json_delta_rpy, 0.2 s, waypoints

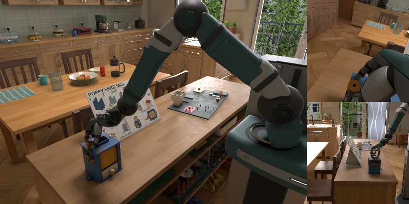R 352 -551 971, 46 -7 -88, -11 -99 2, 18, tips 15 23 125, 15 70 125, 6 43 73. Base. Camera 696 117 1474, -66 -62 -42, -69 73 1

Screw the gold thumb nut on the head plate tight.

{"arm": {"position": {"x": 0.1, "y": -1.0, "z": -0.1}, "rotation": {"roll": 0.8, "pitch": 8.9, "yaw": 8.6}, "thumb": {"thumb_x": 0.2, "thumb_y": 0.1, "thumb_z": 0.0}, "index": {"index_x": 0.4, "index_y": -0.1, "index_z": -0.1}, "middle": {"middle_x": -0.2, "middle_y": 0.1, "middle_z": 1.2}}}
